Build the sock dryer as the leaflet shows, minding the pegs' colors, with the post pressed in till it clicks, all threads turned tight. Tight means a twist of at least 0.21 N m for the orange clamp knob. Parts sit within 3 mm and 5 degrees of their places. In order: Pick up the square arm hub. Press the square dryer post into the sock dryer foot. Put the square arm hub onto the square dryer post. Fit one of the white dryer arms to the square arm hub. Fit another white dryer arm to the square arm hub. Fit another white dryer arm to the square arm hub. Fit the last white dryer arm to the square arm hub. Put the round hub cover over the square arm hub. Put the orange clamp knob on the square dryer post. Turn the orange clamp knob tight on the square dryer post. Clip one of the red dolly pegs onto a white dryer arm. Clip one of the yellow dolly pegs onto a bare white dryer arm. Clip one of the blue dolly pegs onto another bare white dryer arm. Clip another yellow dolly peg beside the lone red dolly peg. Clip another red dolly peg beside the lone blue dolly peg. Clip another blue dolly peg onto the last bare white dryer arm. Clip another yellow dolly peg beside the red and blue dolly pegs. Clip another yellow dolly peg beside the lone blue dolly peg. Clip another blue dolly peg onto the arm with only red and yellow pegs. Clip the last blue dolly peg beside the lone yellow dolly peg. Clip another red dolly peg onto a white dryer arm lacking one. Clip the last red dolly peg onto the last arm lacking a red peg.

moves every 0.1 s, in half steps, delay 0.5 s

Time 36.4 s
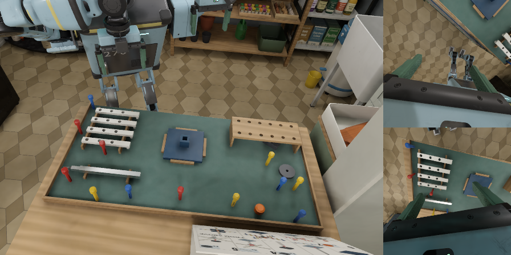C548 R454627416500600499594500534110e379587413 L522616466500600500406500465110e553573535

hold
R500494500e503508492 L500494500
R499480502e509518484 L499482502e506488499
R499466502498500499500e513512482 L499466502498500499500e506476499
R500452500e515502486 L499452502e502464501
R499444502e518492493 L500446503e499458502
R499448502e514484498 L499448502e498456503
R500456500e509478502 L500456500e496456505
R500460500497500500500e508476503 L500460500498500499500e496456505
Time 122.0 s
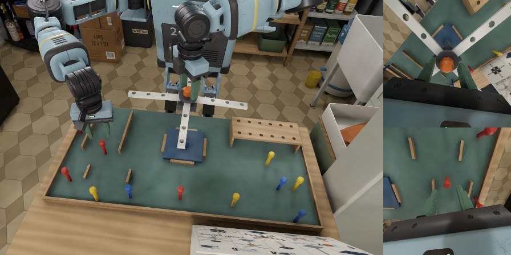C548 R435668382499600500402499481042e393602445 L506628395502600501558499419050e574563426

L500502500498442499500
L500500500500454500500
L501500498500468500470
L500500500500484500500
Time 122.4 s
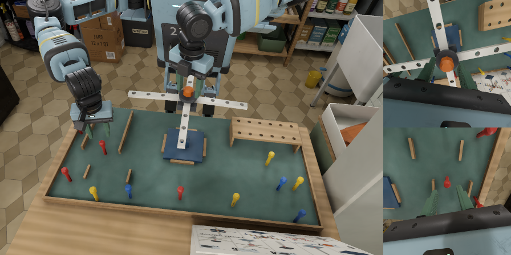C548 R435668382499600500402499481042e393602445 L506628395500600500591500458050e574558429

hold
hold
hold
hold
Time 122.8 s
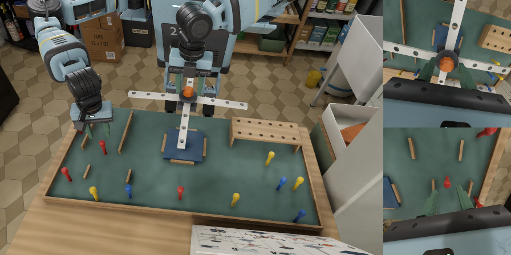C548 R435668382499600500402499481042e393602445 L506628395500600499600500495050e572556431

L501500498500534500500
L501500498500570500500e512514491
L503500500500594500500
L503500500500608500500
L503500500500614500500
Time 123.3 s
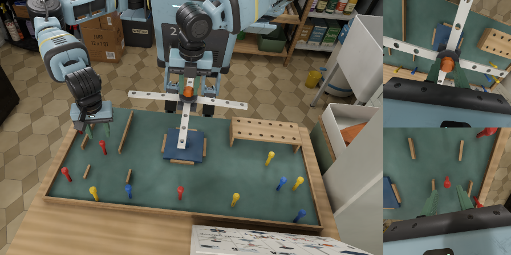C548 R435668382499600500402499481042e393602445 L506628395500600499600500500029e572555431

L503500500500614500500e511524486
L503500500500616500500
L503498500500616500500
L503498500500614500500e508522489
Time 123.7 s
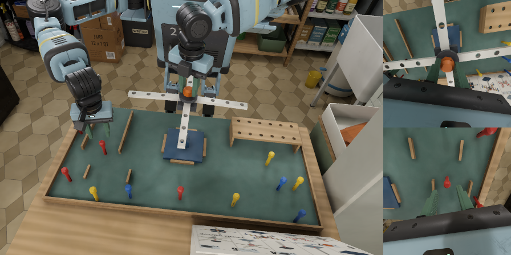C548 R435668382499600500402499481042e393602445 L506628395500600499586499448029e574558429

L503498500500614500500
L503498500498614499500
L502498497500616500500
L502498497500616500500e504522491
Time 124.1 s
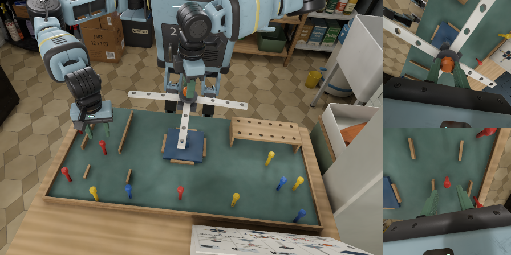C548 R435668382499600500402499481042e393602445 L506628395500600499516499401029e576564425

L504498498500614500500
L504498498498614499500
L502498497498614499500e504516495
L502498497500614500500
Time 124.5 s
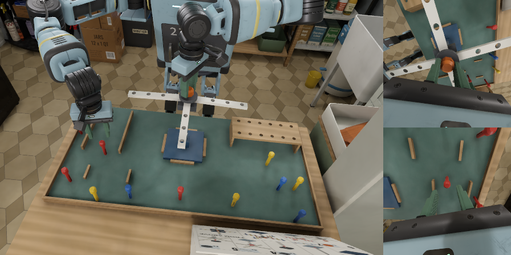C548 R435668382499600500402499481042e393602445 L506628395501600499436500423029e578570423

L502498497500612500500
L502498497500602500500e501512496
L502498497500582500500
L502498497499546502500
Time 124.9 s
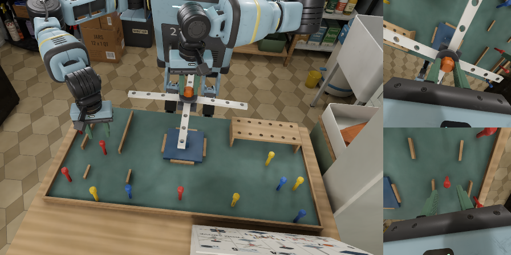C548 R435668382499600500402499481042e393602445 L506628395501600499400501499029e579575420

L502498497499516502500
hold
hold
L500500500500500500500
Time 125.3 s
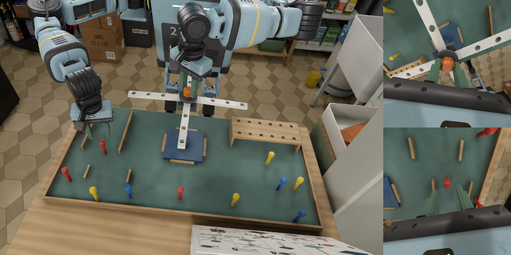C548 R435668382499600500402499481042e393602445 L506628395501600499429501570029e579578419

hold
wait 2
L500500500500500500500
hold
hold
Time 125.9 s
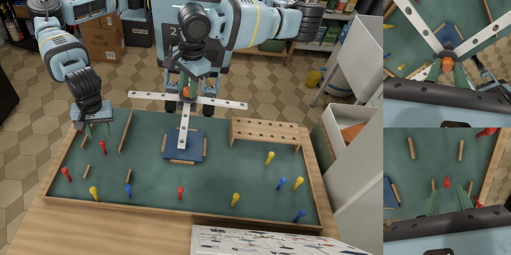C548 R435668382499600500402499481042e393602445 L506628395500600499440501580029e579579419

hold
L500500500500500500511
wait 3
L500500500500492500500
L501498498500464500500
L501496498500434500500
L501498498500410500500
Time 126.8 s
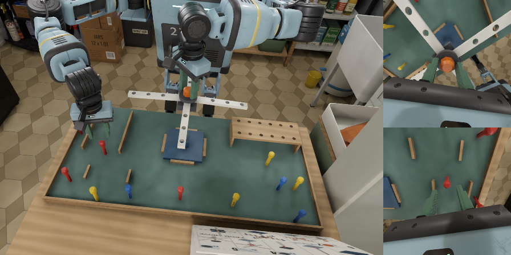C548 R435668382499600500402499481042e393602445 L506628395500600499439501580040e579579419

L500500500500396500500e500480507
L500500500500392500500
L500498500500392500500
L502500501502390501500
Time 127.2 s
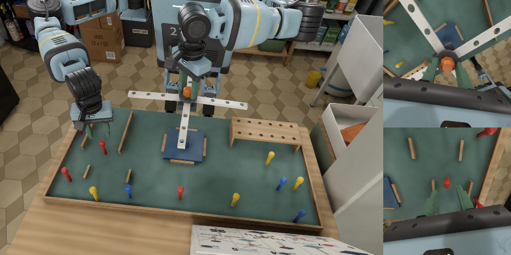C548 R435668382499600500402499481042e393602445 L506628395500600499431501572040e579579419

L500500500500390500500e497480508
L500500500500390500500
L500500500500392500500
L499500502500392500500e497476510
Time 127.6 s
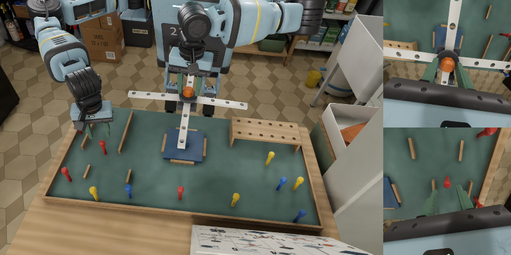C548 R435668382499600500402499481042e393602445 L506628395501600499400501507040e579575420

L500500500500390500500
L500500500499390502500
L500500500500392500500e490474513
L500500500500392500500
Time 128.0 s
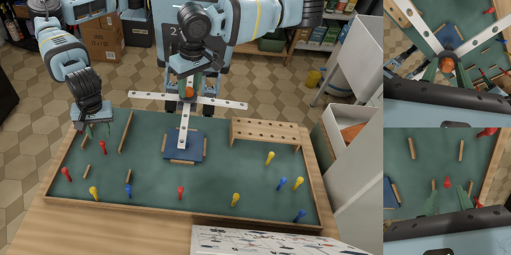C548 R435668382499600500402499481042e393602445 L506628395501600499427500431040e578571422

L500500500500390500500
L499500502500390500500
L500500500500392500500e486468519
L500500500500392500500
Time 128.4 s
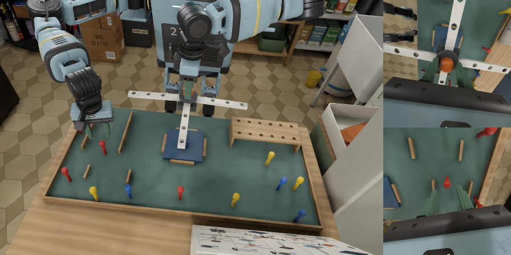C548 R435668382499600500402499481042e393602445 L506628395500600499501499400040e577567424

L500498500500390500500
L500502500500392500500
L500500500500392500500
L499500502500392500500
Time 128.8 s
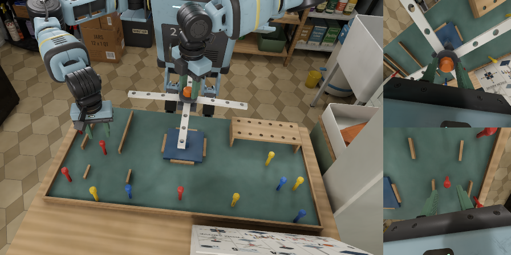C548 R435668382499600500402499481042e393602445 L506628395501600499574499432040e575561427

L499500502500392500500
L500500500500390500500e471472526
L500500500500394500500
L500498500500406500500e495496504
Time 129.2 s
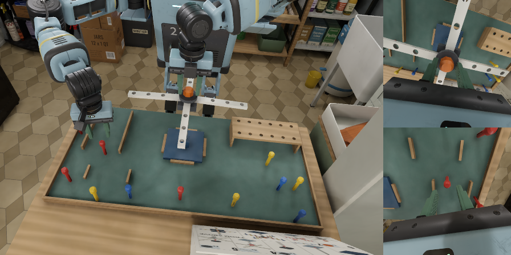C548 R435668382499600500402499481042e393602445 L506628395500600499600500507040e572555431

L500500500500426500500e515516484
L502502497500458500500
L501500498500486500480
hold
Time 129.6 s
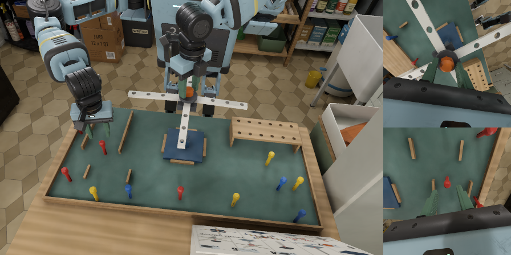C548 R435668382499600500402499481042e393602445 L506628395500600499563501578040e567549436

hold
hold
L500500500500508500500e507510490
L500500500500536500500e521526476
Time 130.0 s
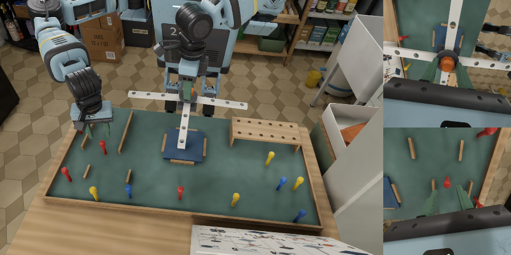C548 R435668382499600500402499481042e393602445 L506628395500600499513501599040e568550436

L500500500500568500500
L500500500500594500500
L500500500500608500500
L500500500500610500500
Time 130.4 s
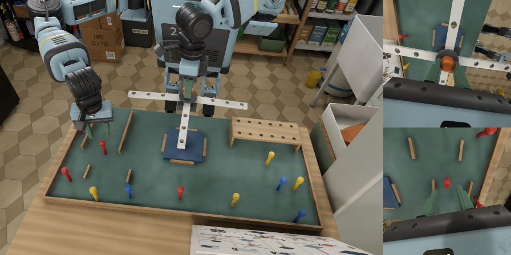C548 R435668382499600500402499481042e393602445 L506628395500600499512501599029e568550436

L500500500501614498500
L500500500500614500500
L502500501500612500500e510522487
L502500501498612499500
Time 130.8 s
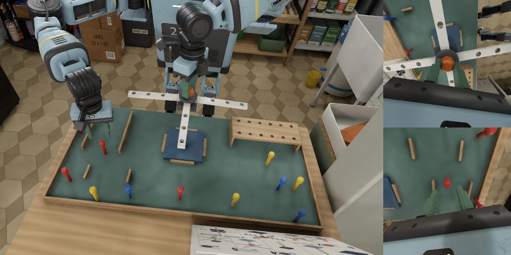C548 R435668382499600500402499481042e393602445 L506628395500600499555501583029e572555431

L502498501498612499500
L502498501498614499500
L504498501498614499500
L504498501498612499500e504520491
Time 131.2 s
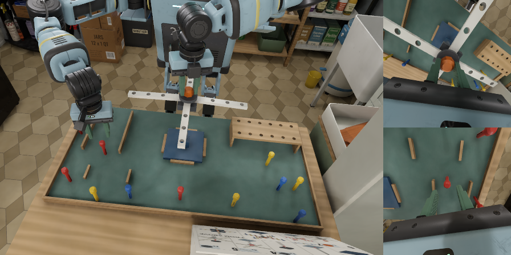C548 R435668382499600500402499481042e393602445 L506628395500600499599500514029e576562426

L503498500498614499500
L503498500498614499500
L504498498498612499500e502514494
L504498498498612499500
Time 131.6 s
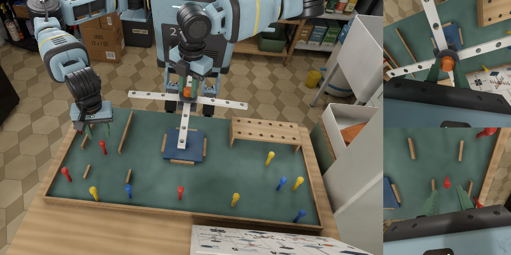C548 R435668382499600500402499481042e393602445 L506628395500600499576499435029e577568424

L504498498497612500500
L505498496499608502500e504504498
L505498496499604502500
L502498497497606500500
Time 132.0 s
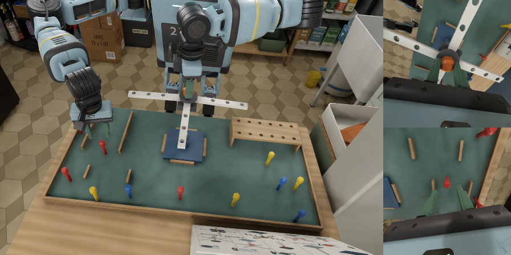C548 R435668382499600500402499481042e393601445 L506628395500600500501500400029e578573421

L502498497500610500500
L504498495500612500500e502512497
L504498495499612502500
L502498497499612502500
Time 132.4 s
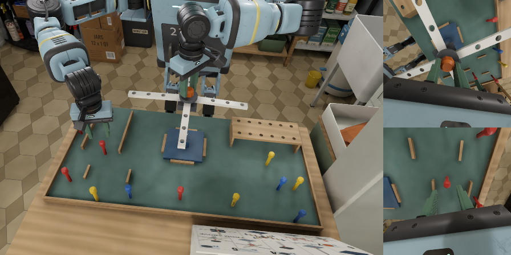C548 R435668382499600500402499481042e393602445 L506628395501600500427500432029e579576420

L502498497500612500500
L501498496500602500500e501508498
L501498496500584500500
L502498497500550500500
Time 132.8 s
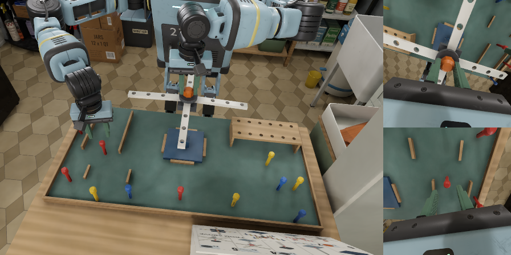C548 R435668382499600500402499481042e393602445 L506628395501600499400501507029e579579419

L501498498500518500500
hold
hold
L500498497500498500511
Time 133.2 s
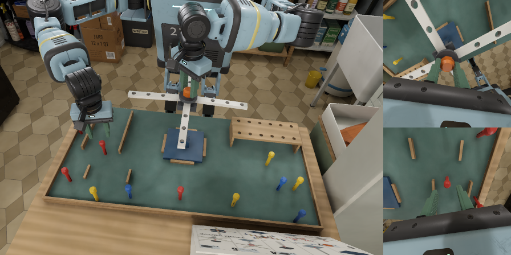C548 R435668382499600500402499481042e393602445 L506628395501600499436501577029e579582418

hold
hold
hold
L500500500500486500500
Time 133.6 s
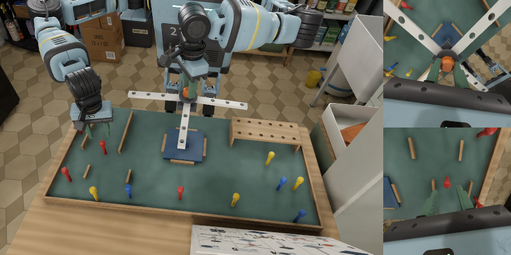C548 R435668382499600500402499481042e393602445 L506628395501600499456501590029e579583418

L500500500500456500500
L500500500500426500500
L500500500500406500500
L499500502500396500500e501482506
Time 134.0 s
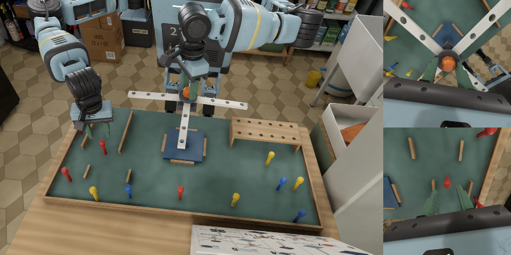C548 R435668382499600500402499481042e393602445 L506628395501600499455501589040e579583418

L499500502500390500500
L500500500499390502500
L500500500499392502500
L500500500502392501500e502482507
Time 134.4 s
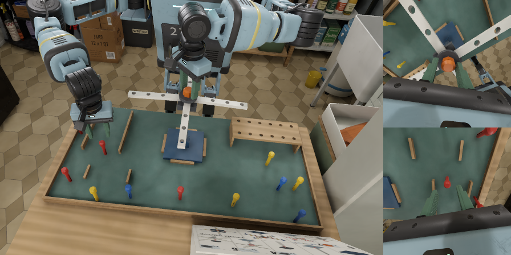C548 R435668382499600500402499481042e393602445 L506628395501600499430501571040e579582418

L500500500502390501500
L500498500500390500500
L502500501500390500500
L500500500500392500500e498478509
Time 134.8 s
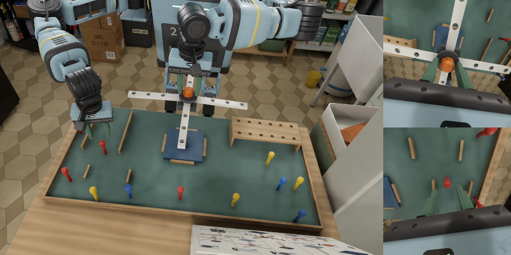C548 R435668382499600500402499481042e393602445 L506628395501600499400501499040e579579419

L500500500500392500500
L500498500500390500500
L499500502500390500500
L500500500500392500500e494474511
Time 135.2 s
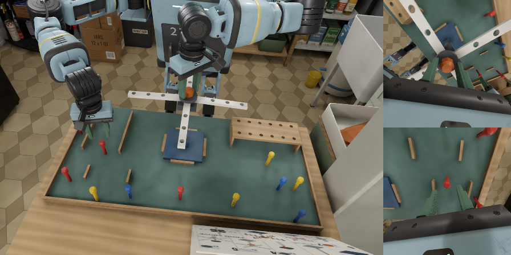C548 R435668382499600500402499481042e393602445 L506628395501600499432500426040e579575420

L500500500500390500500
L500500500500392500500
L500502500500392500500
L500498500500392500500e491472516
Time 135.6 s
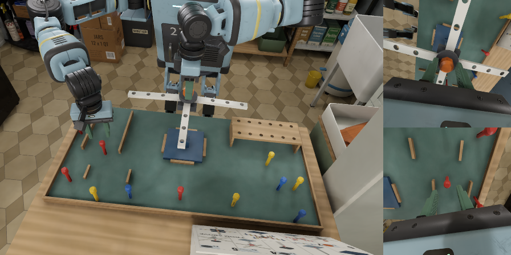C548 R435668382499600500402499481042e393602445 L506628395501600499508499400040e578571422

L499500502500390500500
L499500502500390500500
L500498500500390500500
L500500500500390500500
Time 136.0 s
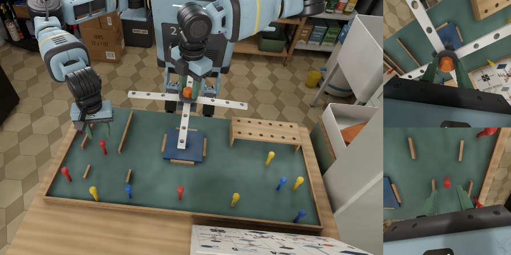C548 R435668382499600500402499481042e393601445 L506628395501600499578499438040e577566425

L500500500500390500500e482470521
L500500500500398500500
L500500500500412500500
L500500500500436500500e497498500
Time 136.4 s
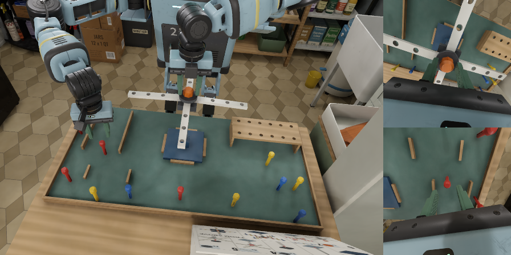C548 R435668382499600500402499481042e393602445 L506628395500600499599500515040e575560428

L500500500500468500500
L501500498500492500480
hold
L499500502500500500500
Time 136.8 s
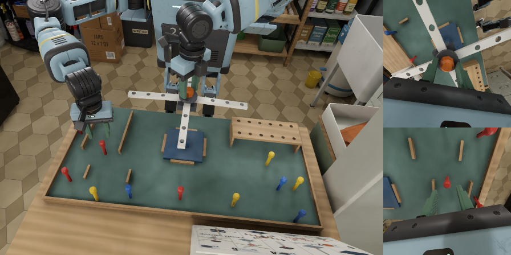C548 R435668382499600500402499481042e393602445 L506628395500600499558501582040e571554432

hold
L500500500500516500500
L500500500500546500500
L500500500500574500500
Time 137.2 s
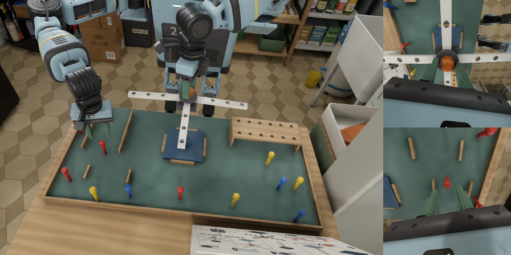C548 R435668382499600500402499481042e393602445 L506628395501600499531501595033e571553432

L499500502500594500500
L499500502500604500500
L499500502500610500500
L500498503500610500500
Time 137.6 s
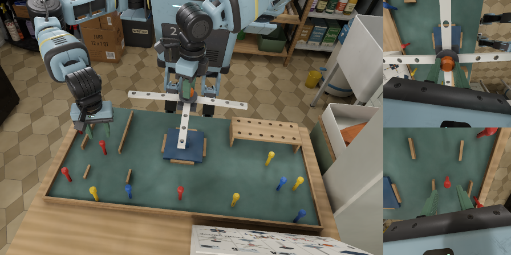C548 R435668382499600500402499481042e393602445 L506628395501600499535501594029e571554432

L502498501500610500500
L502498501500610500500e507522488
L502498501500610500500
L503498502500610500500
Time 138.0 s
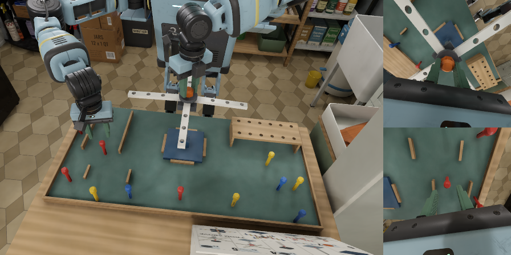C548 R435668382499600500402499481042e393601445 L506628395500600499585500553029e574559428

L503498502500608500500
L504498501500608500500e506518492
L504498501498610499500
L504498501498610499500
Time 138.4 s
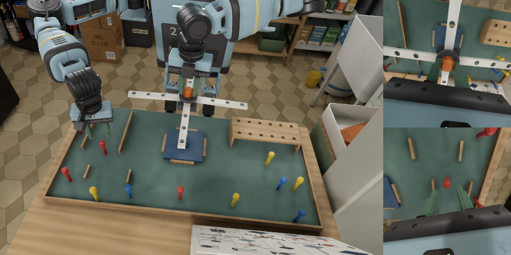C548 R435668382499600500402499481042e393602445 L506628394500600499596500473029e577565425

L504498498498610499500
L506498499498610499500
L506498499498610499500e504514495
L505498496500608500500
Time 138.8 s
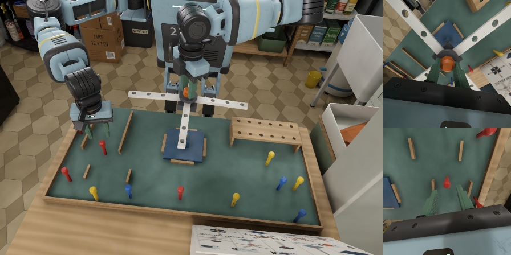C548 R435668382499600500402499481042e393602445 L506628395500600499546499411029e578570422

L505498496500610500500
L505498496498610499500
L504498495500608500500e502510497
L504498495499610502500
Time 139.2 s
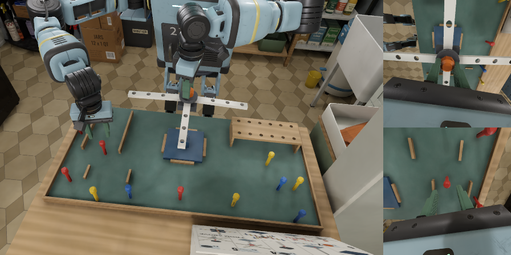C548 R435668382499600500402499481042e393602445 L505629395500600499465500406029e579575420

L504498495499610502500
L504498495499608502500
L502498494499608502500
L501498496500602500500e498506499
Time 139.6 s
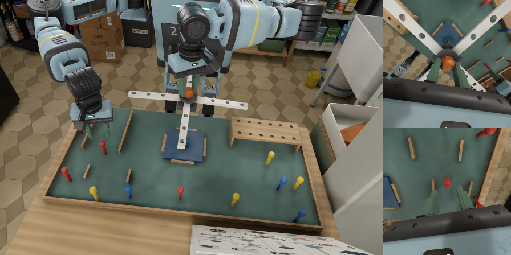C548 R435668382499600500402499481042e393601445 L506629395501600499408500461029e579579419

L501498496500588500500
L501498496499566502500
L501498496500534500500
hold
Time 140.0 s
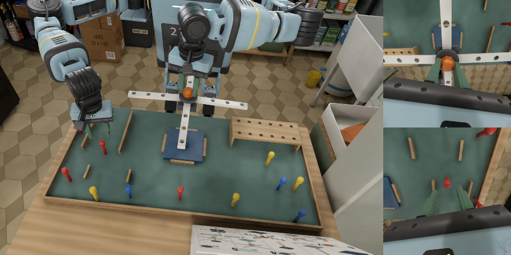C548 R435668382499600500402499481042e393602445 L506629395501600499409501541029e579582418

hold
L500500500500500500500
hold
hold
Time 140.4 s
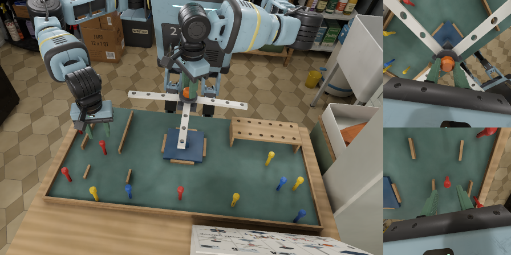C548 R435668382499600500402499481042e393602445 L506629395501600499453501588029e579584418

hold
L501500498500500500511
hold
hold
hold
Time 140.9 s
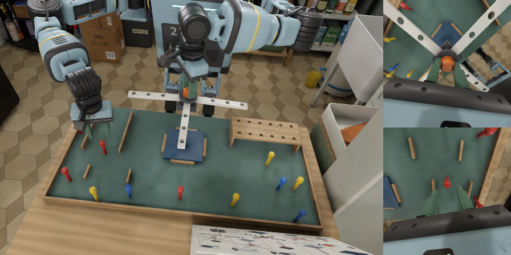C548 R435668382499600500402499481042e393602445 L506629395501600499457501590029e579584418

L499500502500498500500
L498500499500474500500
L498498499500444500500
L501496498500418500500
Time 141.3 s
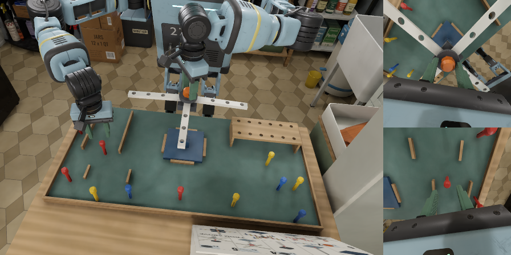C548 R435668382499600500402499481042e393602445 L506629395501600499457501590040e579584418

L500498500499402502500
L500500500499392502500
L500500500500390500500e501482506
L500500500502390501500
L500500500502392501500
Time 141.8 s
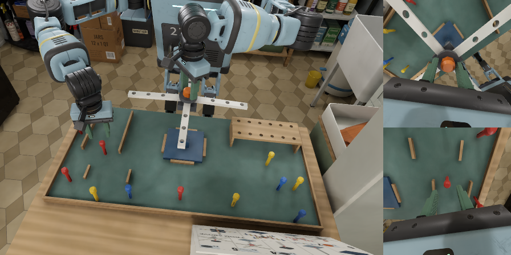C548 R435668382499600500402499481042e393602445 L506629395501600499440501580040e579584418

L500502500500392500500
L500498500500392500500e498480506
L499498502500390500500
L500500500500390500500
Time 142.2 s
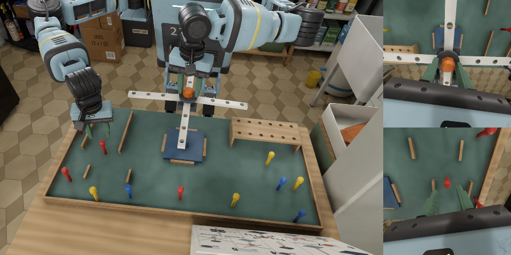C548 R435668382499600500402499481042e393602445 L506629395501600499401501515040e579581418

L500502500500390500500
L500500500500392500500e497478508
L500500500500392500500
L500498500500390500500
